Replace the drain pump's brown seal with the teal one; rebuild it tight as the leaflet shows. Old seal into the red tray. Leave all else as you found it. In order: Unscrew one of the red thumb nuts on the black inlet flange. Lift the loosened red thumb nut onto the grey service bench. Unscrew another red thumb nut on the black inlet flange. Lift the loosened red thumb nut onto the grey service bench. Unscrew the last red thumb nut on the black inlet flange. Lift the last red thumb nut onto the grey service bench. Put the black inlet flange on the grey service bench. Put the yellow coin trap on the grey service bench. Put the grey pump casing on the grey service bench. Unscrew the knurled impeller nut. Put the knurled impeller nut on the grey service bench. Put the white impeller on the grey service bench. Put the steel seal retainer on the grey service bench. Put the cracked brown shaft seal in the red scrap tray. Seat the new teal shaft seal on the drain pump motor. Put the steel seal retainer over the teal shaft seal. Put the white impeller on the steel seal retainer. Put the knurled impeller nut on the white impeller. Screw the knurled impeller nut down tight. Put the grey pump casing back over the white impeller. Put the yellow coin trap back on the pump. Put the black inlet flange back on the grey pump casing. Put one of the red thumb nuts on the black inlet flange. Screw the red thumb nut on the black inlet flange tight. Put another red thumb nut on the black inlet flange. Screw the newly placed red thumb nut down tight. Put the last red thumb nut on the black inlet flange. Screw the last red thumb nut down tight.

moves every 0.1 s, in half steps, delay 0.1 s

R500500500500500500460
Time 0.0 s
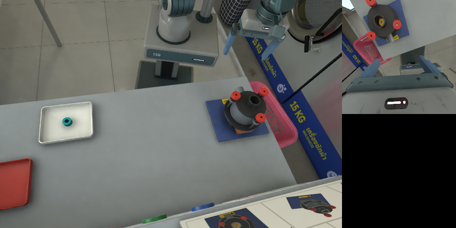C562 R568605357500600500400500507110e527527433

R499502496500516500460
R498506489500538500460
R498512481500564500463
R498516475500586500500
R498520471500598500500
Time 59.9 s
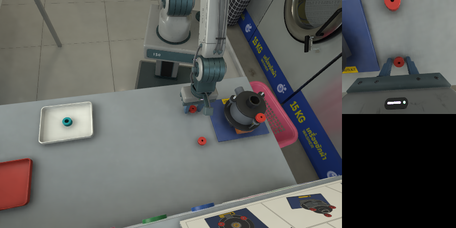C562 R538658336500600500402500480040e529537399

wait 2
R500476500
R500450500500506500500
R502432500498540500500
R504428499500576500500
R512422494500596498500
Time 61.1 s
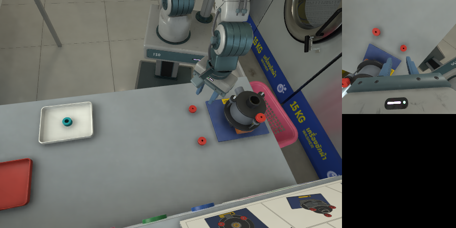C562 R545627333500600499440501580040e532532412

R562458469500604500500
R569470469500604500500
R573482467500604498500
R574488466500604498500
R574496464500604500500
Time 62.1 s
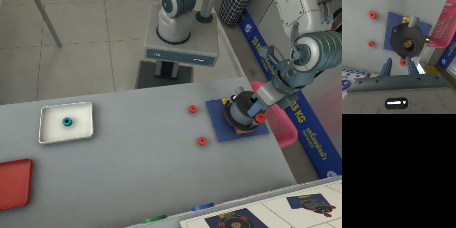C562 R578619316501600500590499544040e555543400

R518502494498524500500e571532512
R507498497
hold
hold
hold
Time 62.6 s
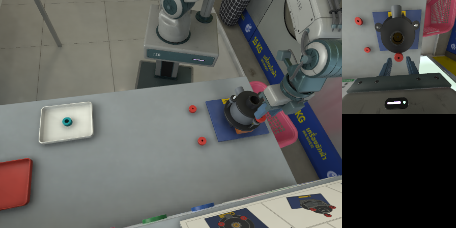C562 R583620315501600499597499524040e569549401

R498500500
hold
hold
R498516500
R498530502
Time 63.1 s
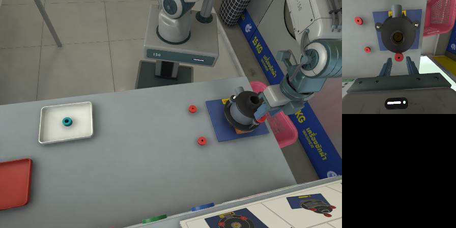C562 R583620314501600499597499524040e569549401

R500534502502500502500
R500526502
R500516500
hold
hold
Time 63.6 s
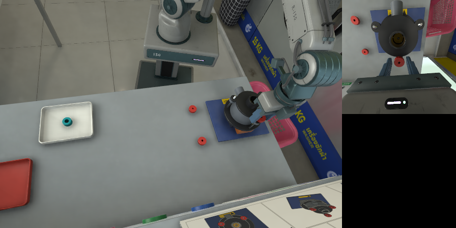C562 R583627315500600500597500524040e570551400

R500500500500500500460
hold
hold
hold
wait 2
R498500500500454500500
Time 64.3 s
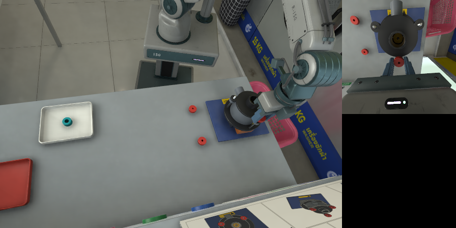C562 R583627315500600500597500524027e570551400

R498500500498408500500
R498500500498388500500
R498500500500386500500
R500500500500386500500
R500500500500386500500
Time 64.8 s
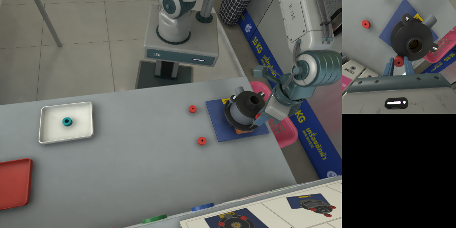C562 R583627315501600500546500589027e565548399

R500500500500386500500
R500498500498386500500
R500498500498386500500
R500498500498386500500
R500498500498386500500
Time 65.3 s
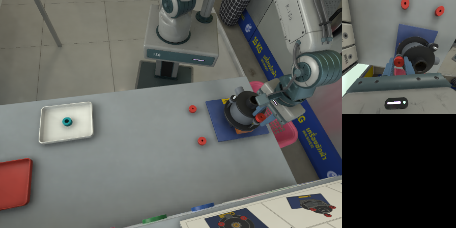C562 R583627315500600500447500585027e557546396

R500498500498386500500
R500498500498386500500
R500498500498386500500
R498498500498386500500e484496496
R498498500498386500500
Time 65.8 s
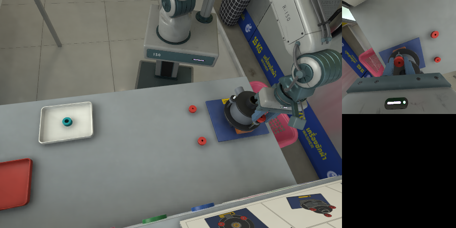C562 R583627315500600500401500486027e551545394

R500498500498386500500
R500498500500386500500
R500498500500386500500
R498498500500386502500
R498498500498386502500
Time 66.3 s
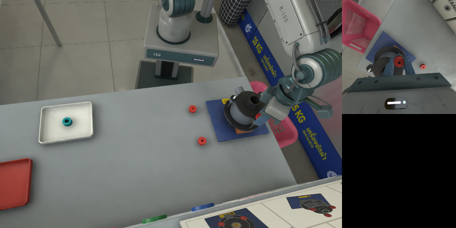C562 R583627315501600500453500412027e546545392

R498498500498386502500
R498498500498386502500
R498498500498386502500
R500498500498386500500
R500498500498386500500
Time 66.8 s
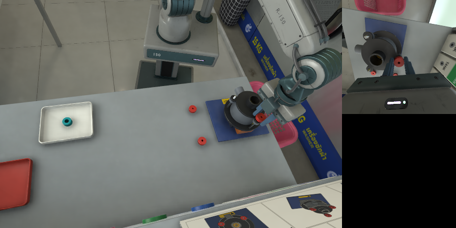C562 R583627315500600500561500421027e539546388

R500498500498386500500
R500498500498386500500
R500498500498386500500
R500498500498388500500
R500498500498402500500
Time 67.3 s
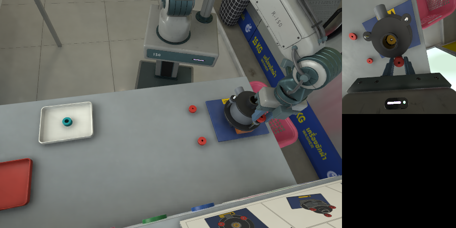C562 R583627315500600500599500513027e533547385

R500498500498422500500e491502496
R500498500498450500500
R500498500500474500500
R500498500500490500500
hold
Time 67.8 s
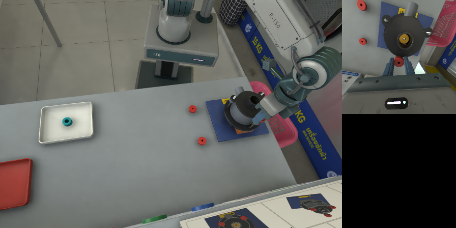C562 R583627315501600500586500552027e532548384

hold
hold
R500498500500500500510
R500498500500500500509
R500500500500508500500
R500502500500546500500
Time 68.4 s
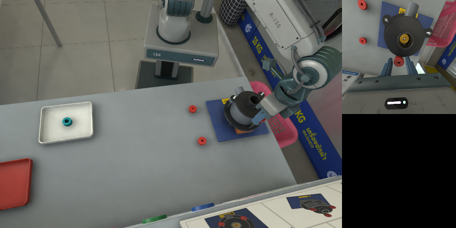C562 R583627315501600500586500550036e532547384

R498500500500588500500
R500500500500610500500
R500500500500614500500
R500500500500614498500
R500500500500614498500
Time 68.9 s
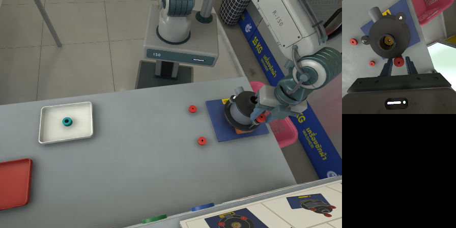C562 R583627315501600500592499461036e537546387

R500500500500614500500
R500500500500614500500
R500500502500614500500
R498500502500614498500
R500500500500614498500
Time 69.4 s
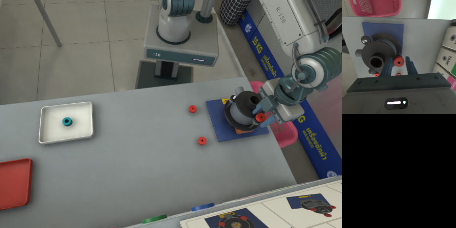C562 R583627315501600499512499401036e542545390

R500500500502614500500
R500500500502614500500
R500500500500614500500
R500498500500614500500
R500500500500614498500e526500512
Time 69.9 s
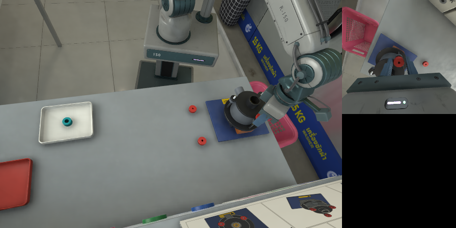C562 R583627315500600499427500432036e546545392

R500500500500614498500
R498500502500614500500
R498500502500614500500
R500502500500614500500
R500500500500614500500
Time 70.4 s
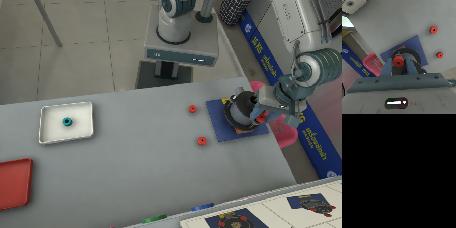C562 R583627315500600499404501530036e553545395

R500500500500614498500
R500500500500614498500
R500500500500614500500
R500500500500614500500
R500500500500614500500
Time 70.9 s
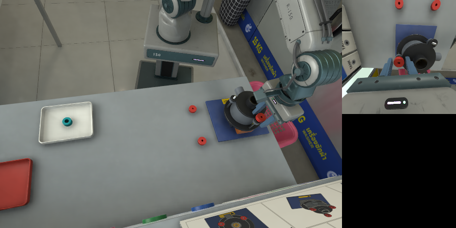C562 R583627315500600499488501599036e560547397

R498500500500614498500e531510509
R500500500500614500500
R500500502500614500500
R500500500500610500500
R498500500500596500500
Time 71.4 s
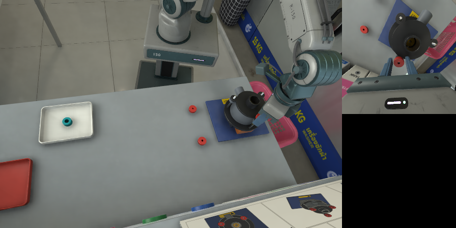C562 R583627315500600499573500568036e566549399

R500500500500576500500
R500500500500550500500
R500500500500526500500
hold
R498500500500502500500
